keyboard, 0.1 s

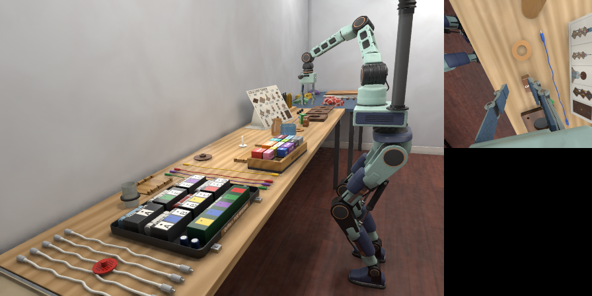R 548 295 1988, 0 100 -1, -83 1 56, 52. Base. Camera 1235, -2 28 96, 100 7 0

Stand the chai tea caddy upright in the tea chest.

> d1 f13 w11 q1
